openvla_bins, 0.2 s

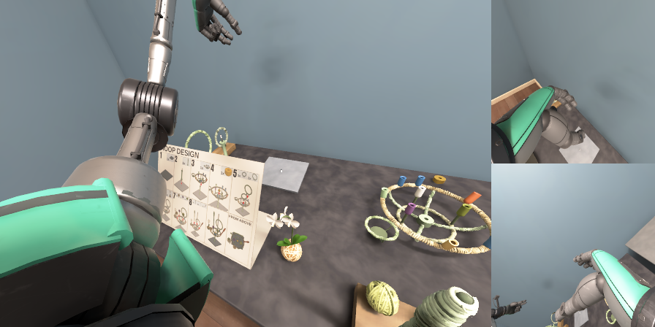R 424 -65 -47, -58 -43 69, 81 -40 43, 96, tips 15 -12 123, 21 106 124, 4 106 125, -13 107 122, -28 104 102. L -40 -391 529, 73 41 54, 49 24 -84, 49, tips 15 -15 124, 23 -79 125, 6 -79 126, -10 -40 66, -21 -39 60. Base. Head 48 28. Camera 521, -15 -80 -57

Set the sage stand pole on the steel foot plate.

128 128 128 128 128 128 255 128 128 128 128 128 128 128 128 128 128 128 128 128 128 128 124 151 157 123 112 146 132 128 128 128 128 128 128 128 128 128 128 128 128 128 128 128 128 128 128 128 128
